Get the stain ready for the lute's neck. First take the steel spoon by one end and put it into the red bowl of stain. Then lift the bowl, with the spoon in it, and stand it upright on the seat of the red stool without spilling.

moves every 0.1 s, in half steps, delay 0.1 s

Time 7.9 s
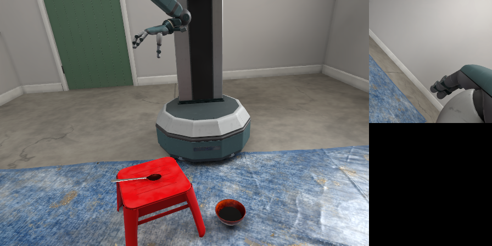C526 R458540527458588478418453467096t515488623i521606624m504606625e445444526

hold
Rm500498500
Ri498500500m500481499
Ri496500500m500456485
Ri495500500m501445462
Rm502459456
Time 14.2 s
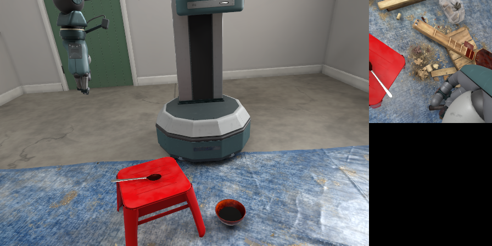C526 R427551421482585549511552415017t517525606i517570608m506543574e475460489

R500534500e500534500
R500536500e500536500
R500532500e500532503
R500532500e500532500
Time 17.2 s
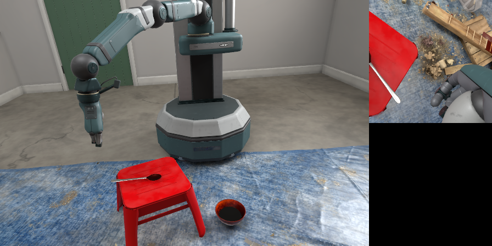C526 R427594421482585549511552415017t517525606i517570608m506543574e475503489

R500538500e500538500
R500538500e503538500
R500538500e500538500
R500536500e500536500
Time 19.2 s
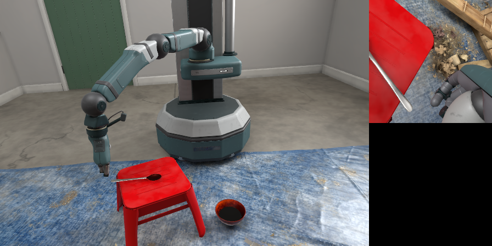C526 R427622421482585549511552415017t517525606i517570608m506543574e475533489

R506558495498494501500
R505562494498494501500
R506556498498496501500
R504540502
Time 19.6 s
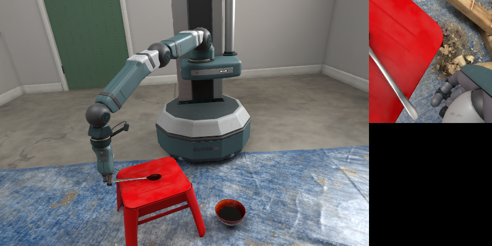C526 R428635420480585548514551415017t517525606i517570608m506543574e476544489

R501530504
R501526507
R500522510
R500518510
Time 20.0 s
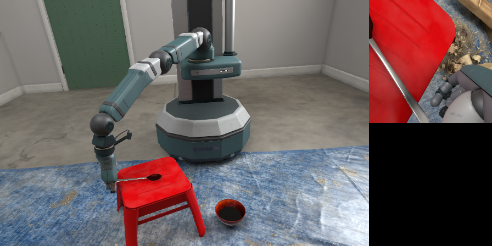C526 R429641421479585548514551415017t517525606i517570608m506543574e476547489

R501512507
hold
hold
hold
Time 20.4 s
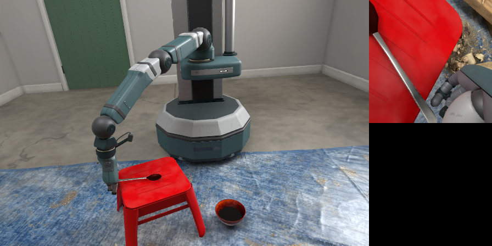C526 R429643422479585548514551415017t517525606i517570608m506543574e475547489

Rt501505500i500495500
hold
Ri500495500
Rt500502500i501495500
Ri501495500
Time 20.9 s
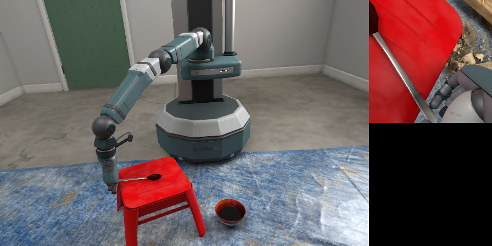C526 R429643422479585548514551415009t518530606i518564608m506543574e475547489

Rt500501500i501495500
Rt500503500i500495500
Rt500504500i500495500
Rt500504500i500495500
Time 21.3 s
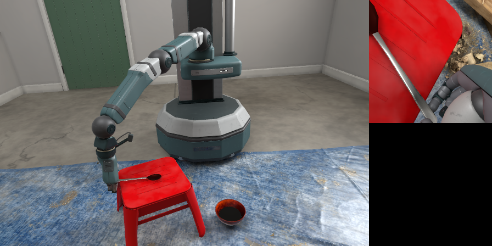C526 R429643422479585548514551415003t518532606i518558608m506543574e475547489

Rt500503500i501495500
Rt500503500i501495500
Rt500499499i500499499
Rt500501498i500498498m500500498
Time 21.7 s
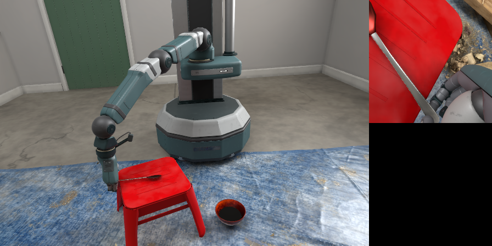C526 R429643422479585548514551415000t518535606i519553608m506543574e475547489

Rt500502498m500500497
Rt501505498i501495498m500500497
Rm500500497
Rt501505499i501496498m500500497
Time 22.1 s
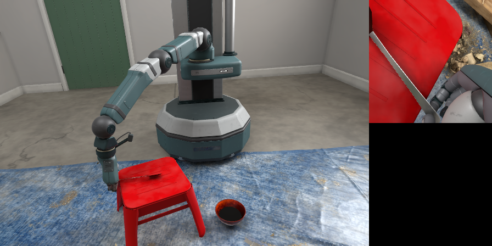C526 R429643422479585548514551415000t518537605i520551606m506543571e475547489

Rt500505498i501495498
Rt500506498m500500498
R500492500t501506497i501494497
R503476500t501508497i501493496m500501498
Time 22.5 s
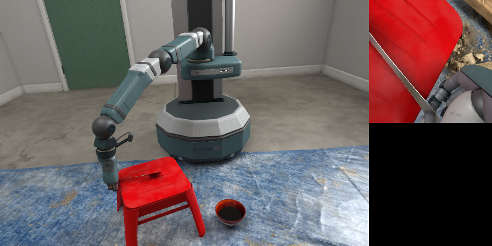C526 R429643422479585548514551415000t518538605i521550607m506544568e475546489

R503460500i500492496
R502450499t501509496i500492495
R502454499i502491494m500500499
R503464500t501510495i502490493m500500499
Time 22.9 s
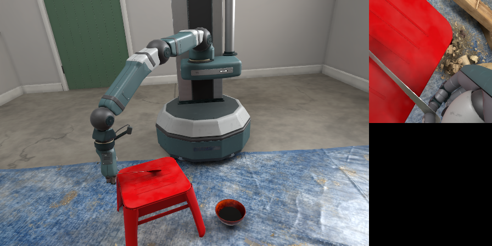C526 R429633422479585547514551415000t518539605i519550607m506544566e475535488

R503478500
R500490500t501511494i502489493m500500499
R500498500
Rt502513493i503489492m500500498
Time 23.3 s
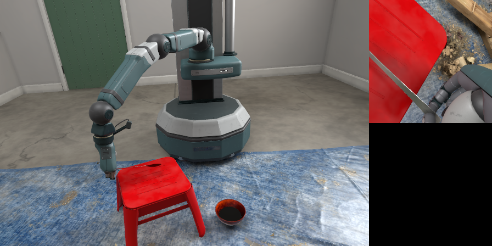C526 R429630422479585548514551415000t518539606i520549607m506544565e475532488

hold
R510494500498496501500t502514492i502488491
R524484499497488502500
R549476498496476505500
